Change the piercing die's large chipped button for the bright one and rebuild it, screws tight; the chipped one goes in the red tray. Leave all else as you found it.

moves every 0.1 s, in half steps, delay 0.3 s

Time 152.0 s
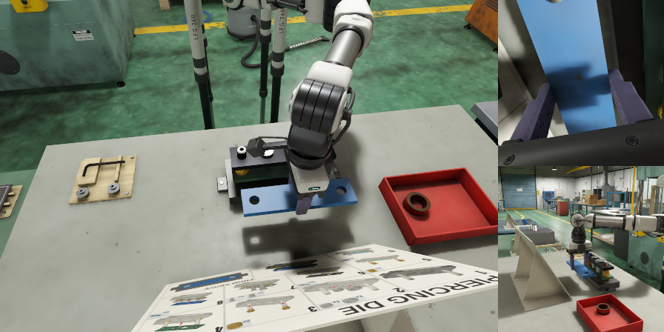C552 R522618328500600500488500599056e554565414

R481462580
R484482576
R488504552
R494516528
R497512511
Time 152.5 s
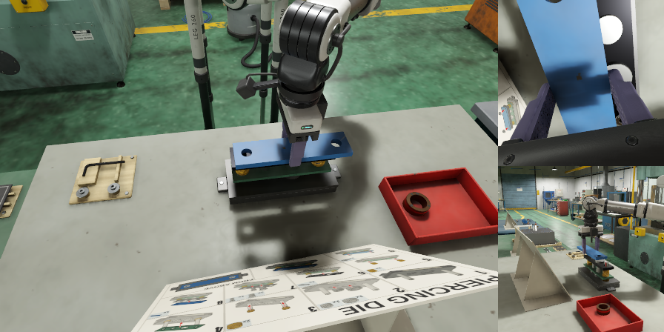C552 R518604346500600500487501599056e562558425

hold
hold
R498492501
hold
R500498500
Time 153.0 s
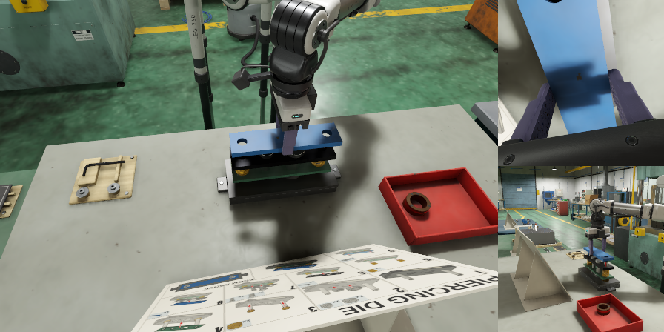C552 R517607351500600500487500599056e565560427

R501502502
R499504503
R499504503
R499504503
R499504503
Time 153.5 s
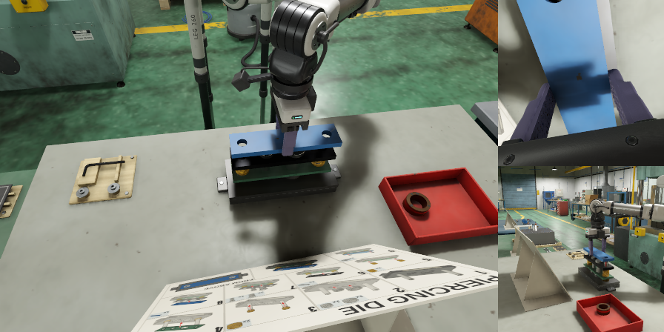C552 R517609351500600500487500599056e565560427

R500504500
R500500500
R500498500
hold
hold
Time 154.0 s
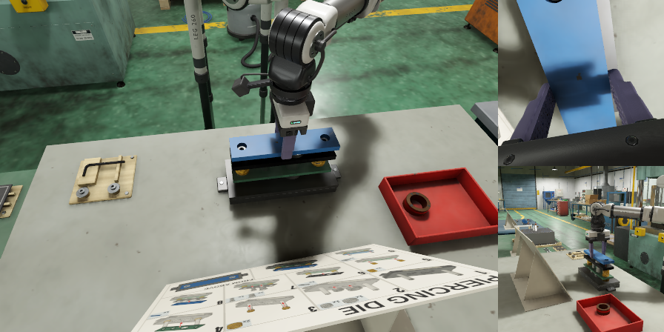C552 R517612351500600500487500599056e565562427

hold
hold
hold
R501490502
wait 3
R501492502499494498500
R501494502499492498500
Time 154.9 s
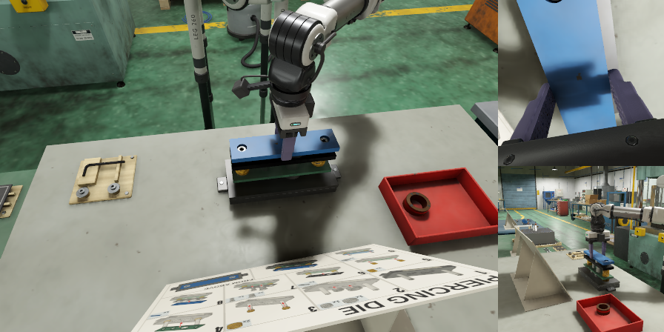C552 R517612351500600500487500599056e565562427

R501498502
R501502502
R501506502
R501506502
R501502502500494500500
hold
